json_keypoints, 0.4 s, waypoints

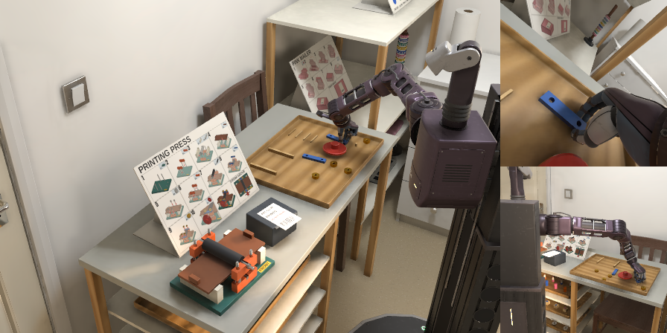R 226 -652 18, 0 0 -100, -61 -79 0, 19, tips 13 23 104, 20 54 106, 5 54 105, -8 34 55, -18 33 50. Base. Camera 507 1280 1153, 4 -83 -55, -100 -5 0
{"arm": {"points": [225.8, -652.6, 137.6, 237.5, -636.7, 17.6, 213.7, -667.3, 17.5], "thumb": [12.9, 22.9, 104.4], "index": [19.8, 54.2, 105.6], "middle": [5.4, 54.5, 105.4], "ring": [-8.4, 33.7, 55.5], "little": [-18.0, 32.5, 50.1]}, "base": [0.0, 0.0, 0.000]}

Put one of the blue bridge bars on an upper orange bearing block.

{"arm": {"points": [225.2, -651.7, 137.6, 232.0, -643.6, 17.6, 219.3, -660.3, 17.6], "thumb": [13.9, 34.2, 101.6], "index": [18.9, 47.5, 103.7], "middle": [5.4, 48.5, 103.4], "ring": [-8.4, 33.7, 52.5], "little": [-17.4, 32.5, 48.6]}, "base": [0.0, -0.3, 0.000]}
